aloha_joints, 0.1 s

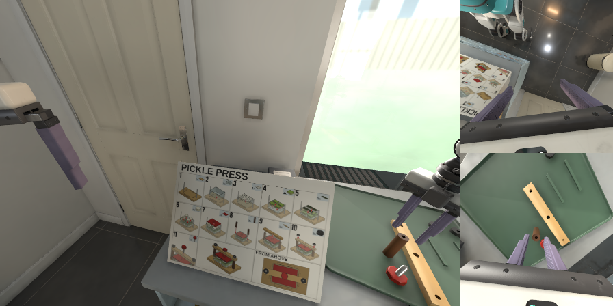R joints 95 75 -92 90 -88 93 82, 444 -476 121, 0 0 -100, -92 -39 -1, 40. L joints 148 66 -116 104 -61 111 -124, 361 356 331, 0 0 -100, -29 96 0, 128. Torso joints 391. Base. Camera 160 3 524, 86 3 -51, 3 -100 0
[2.584, 1.145, -2.027, 1.824, -1.064, 1.936, -2.168, 1.00, 1.665, 1.311, -1.609, 1.572, -1.543, 1.618, 1.429, 0.31, 0.391, 0.000, 0.000, 0.000]

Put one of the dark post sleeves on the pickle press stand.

[2.584, 1.144, -2.027, 1.823, -1.064, 1.935, -2.168, 1.00, 1.649, 1.312, -1.614, 1.573, -1.547, 1.598, 1.428, 0.31, 0.391, 0.000, 0.000, 0.000]
